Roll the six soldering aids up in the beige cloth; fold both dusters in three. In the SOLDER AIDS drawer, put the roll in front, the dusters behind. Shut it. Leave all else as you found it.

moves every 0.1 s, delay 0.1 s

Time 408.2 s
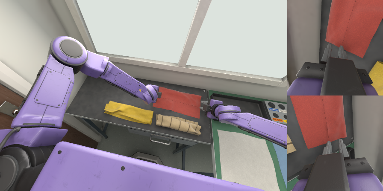C557 R589661333499582557518444581026e633575242 L521661354525581552482557420026e445560320 E512558

R499489519484504497500 L509489514489496509500
R499492520485503498500 L509493515490496508500
R499497520486502498500 L509497515492497507500
R499501520488502499504 L508501515493498505504
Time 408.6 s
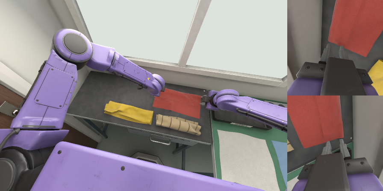C557 R589658339503590544519456588030e629570254 L524658358516588544481547414030e452557318 E512558

R500504520489502499500 L508504515494499505500
R500505520490502499500 L507505515495498504500
R500505520490501499500 L507505515495498504500
R500504519491501499500e483503526 L507505514495498504500
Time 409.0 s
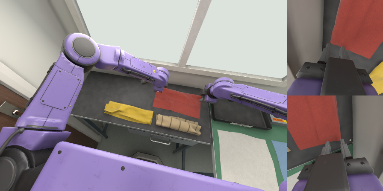C557 R589659345505594533520467592034e623569263 L526659363511592538480540410034e456561318 E512558

R500503514493501499500 L505503510
R500501508496500499503 L503502505498500502503
hold
R500499500500500500500
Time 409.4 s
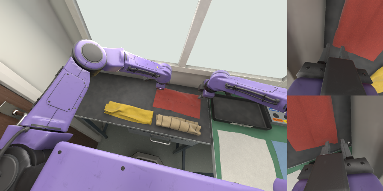C557 R589660349506597525521474594037e620569268 L528660366507594535480535409037e459564318 E512558

hold
hold
hold
hold
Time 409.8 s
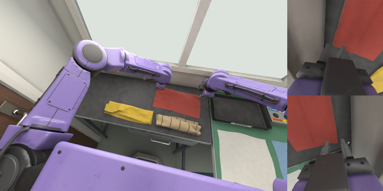C557 R589660349506597525521474594037e620569268 L528660366507593535480536409037e459564318 E512558

R502507502496500501497 L500506503498500500495
R503513504492500502495 L501512507495500500491
R504519505489500503500 L501518509493500501500
R503520506488499503500 L502519510492500501500
